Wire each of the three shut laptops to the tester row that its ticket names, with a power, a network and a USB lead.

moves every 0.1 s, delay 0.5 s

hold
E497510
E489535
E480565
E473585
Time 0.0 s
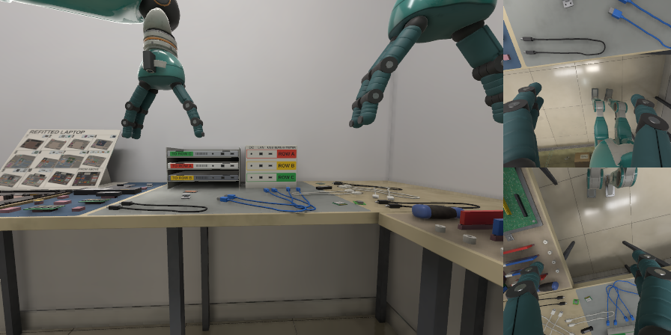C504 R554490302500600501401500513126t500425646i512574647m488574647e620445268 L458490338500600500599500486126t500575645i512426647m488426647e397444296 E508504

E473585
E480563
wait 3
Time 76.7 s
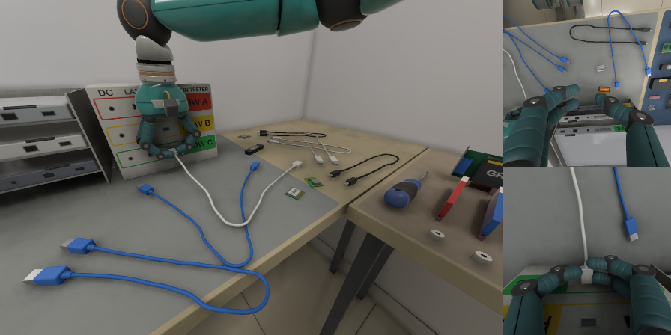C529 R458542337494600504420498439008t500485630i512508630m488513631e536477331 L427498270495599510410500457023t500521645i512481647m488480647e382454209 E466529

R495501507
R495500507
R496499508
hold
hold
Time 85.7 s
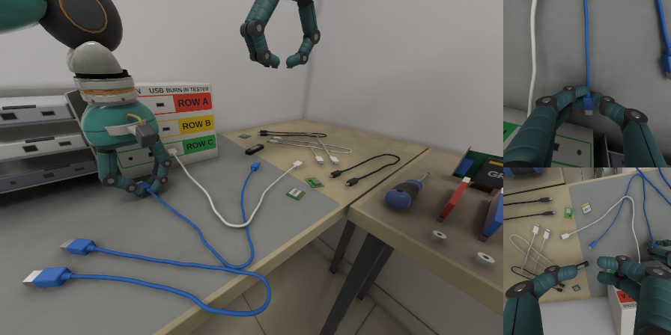C529 R516501334495599509412500452025t500479630i512521631m488521630e591450323 L455546314496599510435505424007t500515646i512493647m488489647e411483250 E466529

L507498505500521500500t500488495i500509496m500510496
L499512510500514500500t500490496i500508496m500509496
R500501500 L494519513500506500500
L492519513
L493514510t500489496
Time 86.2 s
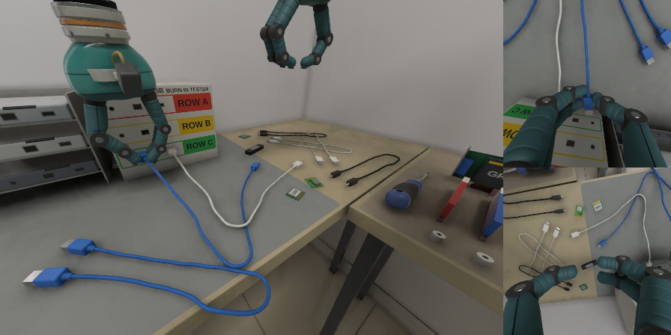C529 R522500338495599509412500452025t500479630i512521631m488521630e598450319 L460529314498599511419505441006t500515646i512493647m488489647e411473252 E466529

L495510507
hold
L499502501
hold
hold
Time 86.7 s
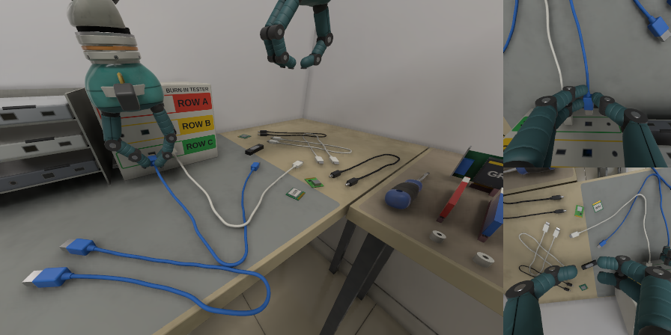C529 R522501338495599509412500452025t500479630i512521631m488521630e598450319 L458536320500599511412505452007t500515646i512493647m488489647e414476253 E466529

L497501506500501500500
L495501513500501499500
R500500500 L494500514500501499500
L494500510
L497500506
L499500502500500500500
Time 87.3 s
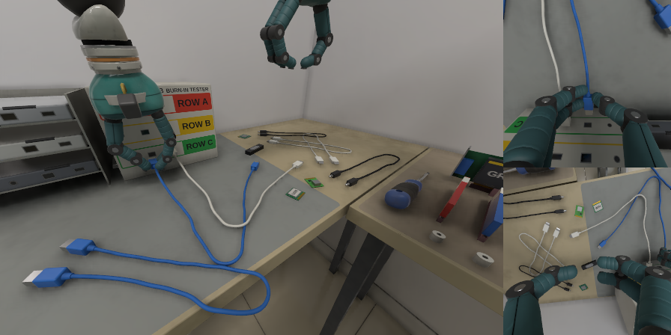C529 R522501338495599509412500452025t500479630i512521631m488521630e598450319 L457538321500599511412505452007t500515646i512493647m488489647e415478254 E466529

hold
hold
hold
hold
L499499501
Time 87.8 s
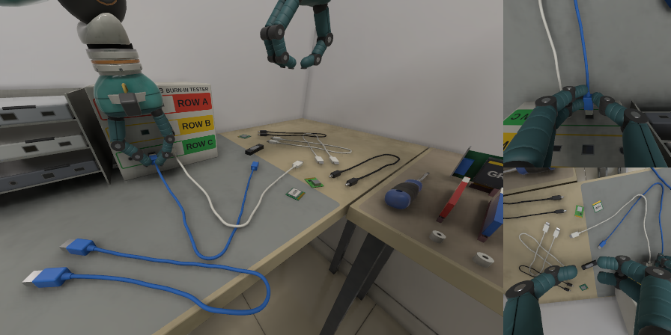C529 R522501338495599509412500452025t500479630i512521631m488521630e598450319 L454539326501599511412506453007t500515646i512493647m488489647e417478255 E466529

L498499502
L498499503
L498500504
L497500504
L497500503
L497500504
L497500504500500500500t500487495i500509496m500510496
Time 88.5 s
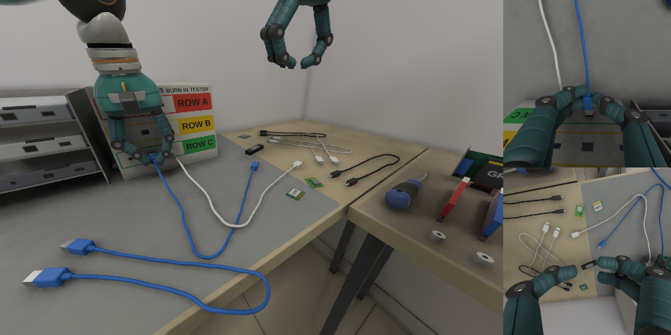C529 R522501338495599509412500452025t500479630i512521631m488521630e598450319 L454538327501599511412506453007t500515646i512493647m488489647e417478255 E466529

Lt500486494i500510495m500511495
Lt500485494i500511495m500512495
hold
Lt500482492i500514494m500514494
Lt500472484i500521488m500522489
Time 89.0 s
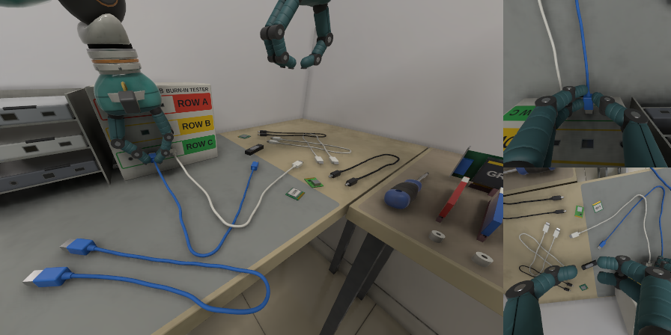C529 R522501338495599509412500452025t500479630i512521631m488521630e598450319 L453538328501599510412506453007t500515646i512493647m488489647e418478256 E466529

Lt500466478i500527484m500528485
L497500503
L496500505
L495499506
L495499506
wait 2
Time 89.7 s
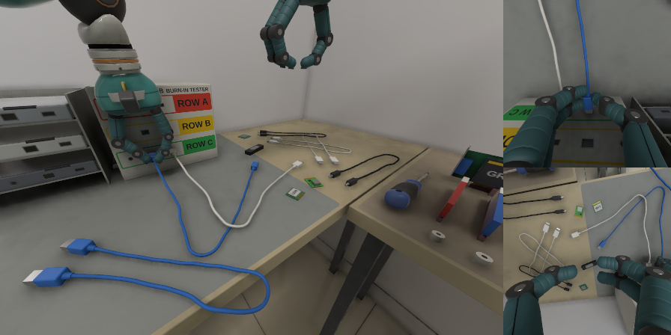C529 R522501338495599509412500452025t500479630i512521631m488521630e598450319 L453538329501599510412506453005t500514645i512493646m488489647e418478256 E466529

L495499506
L494499507
L494499507
L493499507501500501500
hold
hold
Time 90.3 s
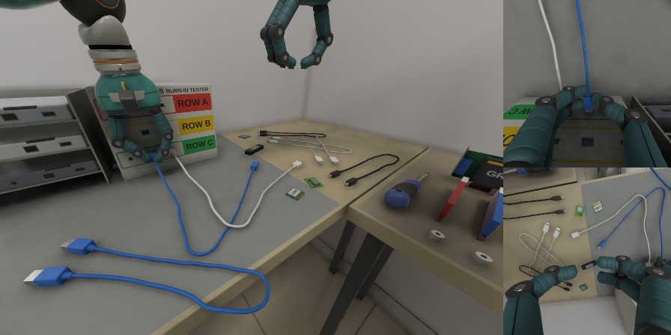C529 R522500338495599509412500452025t500479630i512521631m488521630e598450319 L453538329502600510412506453005t500513645i512493646m488489647e419478256 E466529

L493498507
L492497508
L492498508
L492500507
L492501508
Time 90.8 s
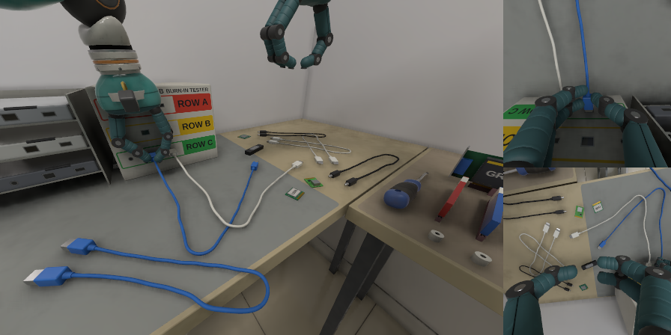C529 R522500338495599509412500452025t500479630i512521631m488521630e598450320 L452538330502600509412506454005t500513645i512493646m488489647e419478257 E466529

L493501508
L494502508
hold
L494500508
L494499508
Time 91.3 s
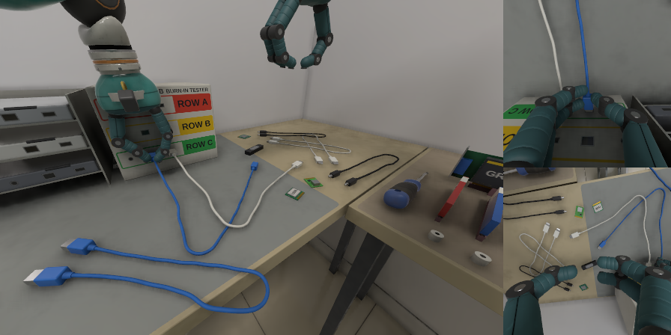C528 R522500338495599509412500452025t500479630i512521631m488521630e598450320 L452538330502600509412506454005t500513645i512493646m488489647e419478257 E466529

L494499508
L493499507
hold
hold
L493499508
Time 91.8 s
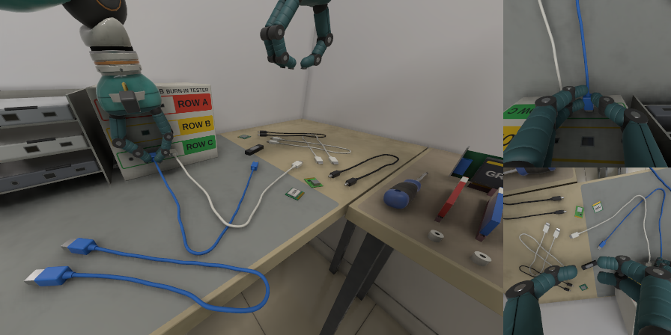C528 R522501338495599509412500452025t500479630i512521631m488521630e598450320 L452538330502600509412506454005t500513645i512493646m488490647e420478257 E466529

hold
hold
L496500504
L499500501
L499500501
L499500501
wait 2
